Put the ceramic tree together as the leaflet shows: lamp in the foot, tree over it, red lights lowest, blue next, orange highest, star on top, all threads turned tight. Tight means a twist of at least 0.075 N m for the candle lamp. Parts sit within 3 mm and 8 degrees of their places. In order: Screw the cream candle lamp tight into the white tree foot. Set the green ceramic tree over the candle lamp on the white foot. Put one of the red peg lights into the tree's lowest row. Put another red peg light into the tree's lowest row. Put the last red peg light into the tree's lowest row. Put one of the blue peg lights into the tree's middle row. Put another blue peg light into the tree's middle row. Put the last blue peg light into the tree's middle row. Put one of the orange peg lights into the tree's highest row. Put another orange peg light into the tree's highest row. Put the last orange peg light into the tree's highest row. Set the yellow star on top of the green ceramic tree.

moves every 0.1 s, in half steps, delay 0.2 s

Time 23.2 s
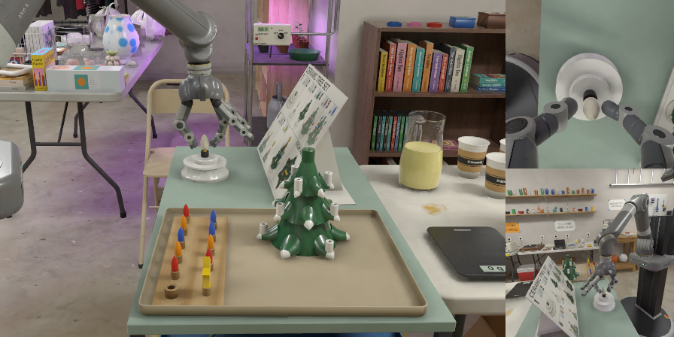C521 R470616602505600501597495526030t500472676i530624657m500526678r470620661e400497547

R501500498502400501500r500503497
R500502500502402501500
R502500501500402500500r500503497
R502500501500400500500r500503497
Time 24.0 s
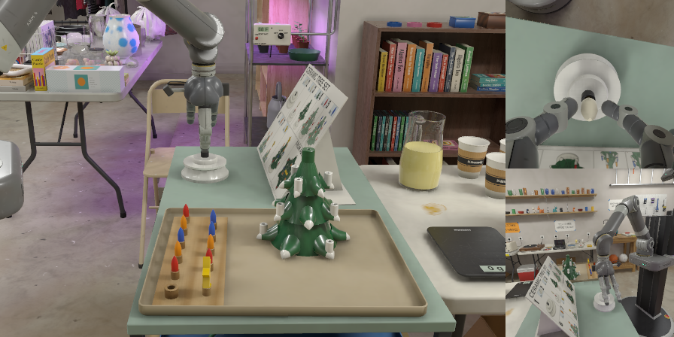C521 R470616602499600505476495597030t500472676i530624657m500526678r470617664e411499537

R500500500500466500500r500506495
R500500500
hold
Rr500505496
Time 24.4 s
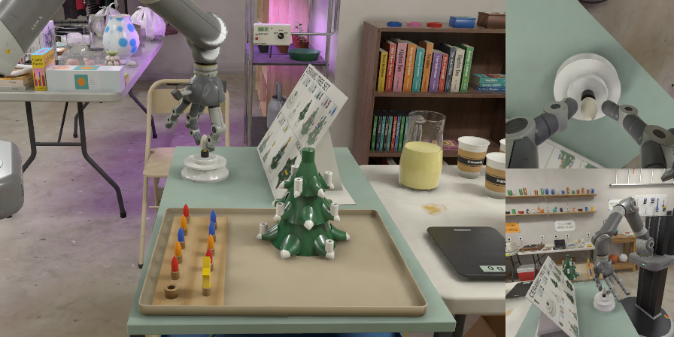C521 R470616602497600504434495575030t500472676i530624657m500526678r470616664e414500534

Rt500504500m500496500r500506494
Rt500505500m500495500
Rt500505500
Rt500505500m500495500
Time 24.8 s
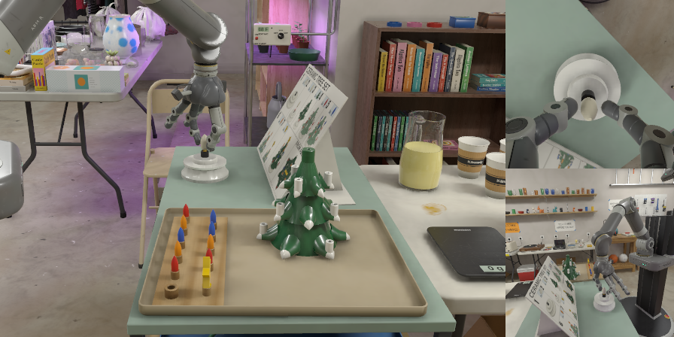C521 R470616602497600504434495575030t500472676i530624657m500525678r470620661e414500534

Rt500505500m500495500
Rt500500499m500495500
Rt500502499m500498499
Rt500505498i500498502m500494497r500504496
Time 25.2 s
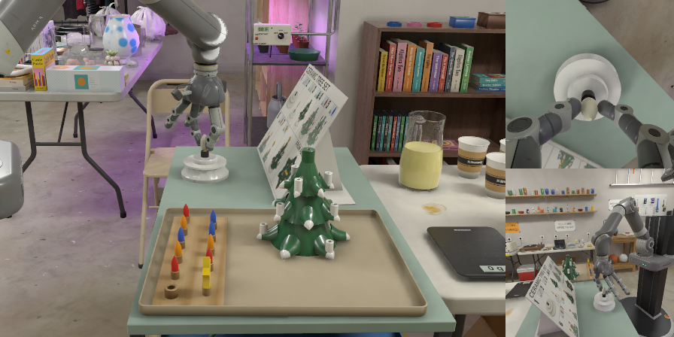C521 R470615602497600504434495575019t500477676i530624657m500520678r470619662e414500534

Rt500508497i500494505m500491496r500500499
Rt500509497i500493506m500489496r500496503
R500500500500504500500i500492506r500494504
R500500500500526500500i500492506r500495503
R499500502500552500500i500492506r500498502
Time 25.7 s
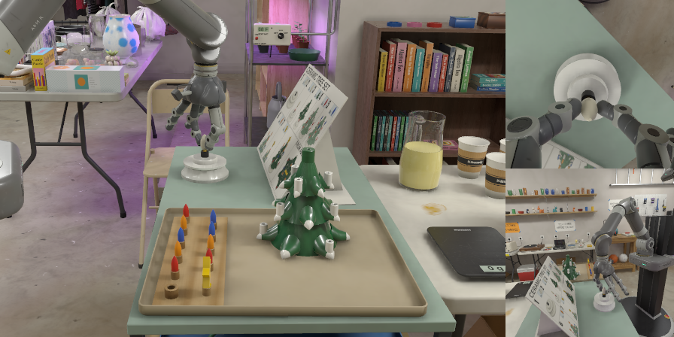C521 R470616602497600504434495575017t500478675i530619661m500518678r470613666e414500534

R499500502500574500500i500492505r500501499
R499500502500592500500i500492505r500502498
R499500502500598500500i500492505
R500500500500600500500i500492505r500495503
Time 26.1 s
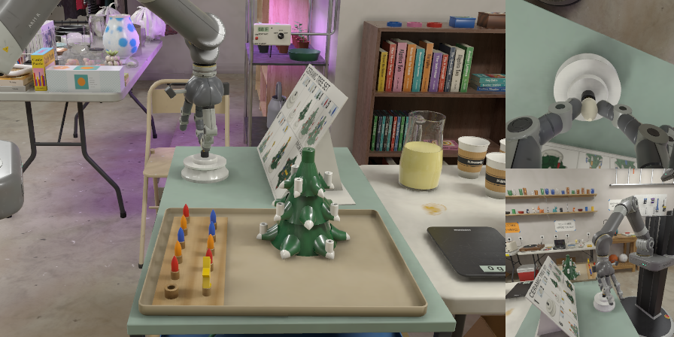C521 R470616602498600505465495594017t500478675i530611667m500518678r470607671e412499536

R500500500500600500500i500492505r500493504
R498500499500598500500i500492504r500493504e472496527
R497500500500598500500
R497500500500600500500i500496502r500496502
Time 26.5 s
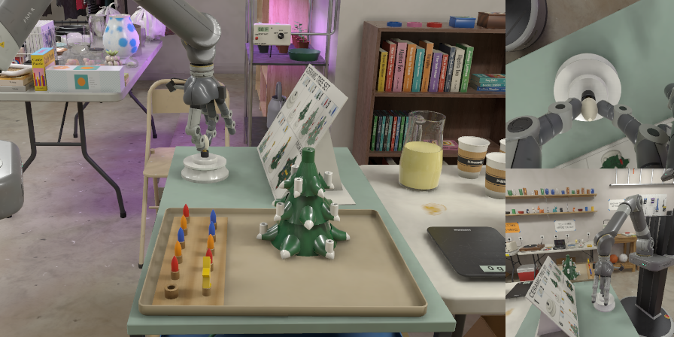C521 R470616602502600504549495587017t500478675i530600674m500518678r470603673e406498541

R497500500500600500500
R499500502500600500500
R499500502500598500500
R497500500500598500500i500499500r500498501
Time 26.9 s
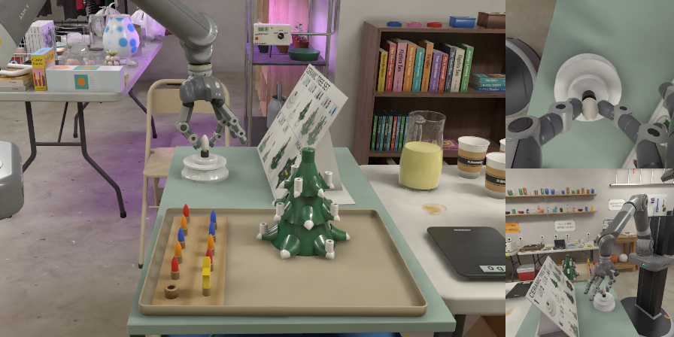C521 R470616602505600502593495536017t500479675i530596676m500519678r470599675e401497547

R497500500499600502500
R497502500499600502500
R497502500500600500500
R497500500500600500500
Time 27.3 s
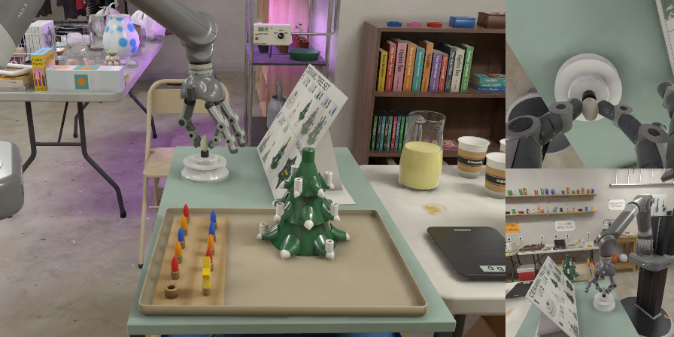C521 R471616602504600498588495452017t500479675i530594676m500519678r470597676e397499553

R497500500499598502500
R497500500499598502500
R497502500500600500500
R497502500500600500500
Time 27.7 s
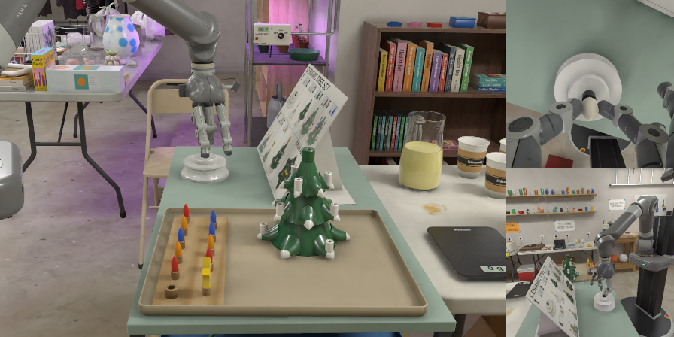C521 R471616602501600495530495405017t500479675i530595676m500519678r470597676e394502559

R497500500500598500500
R497500500500596500500
R497502500500582500500
R498500503502562501500
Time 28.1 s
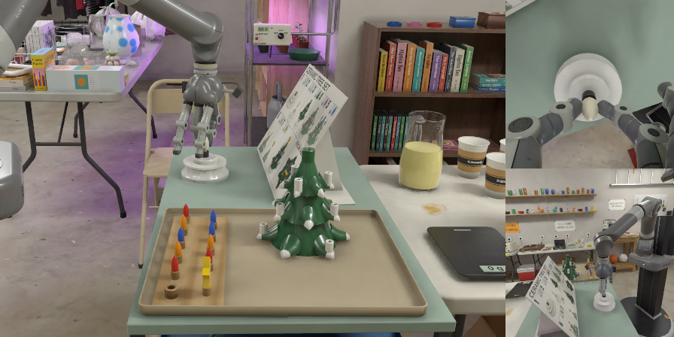C521 R471616602498600496455495411017t500479675i530595676m500519678r470597676e392505565

R498500503502534501500
R496500502500510500500
hold
hold
